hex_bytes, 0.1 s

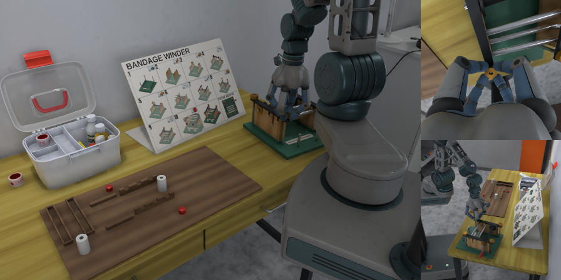R 234 491 965, 0 100 -1, 87 0 -49, 22, tips 0 -20 156, 20 0 156, 0 21 156, -20 0 156. Base. Camera 624, 0 52 85, 100 0 0

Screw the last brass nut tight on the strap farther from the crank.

8008008008037FD84AF4C800800800800800800800800800800800800800800800
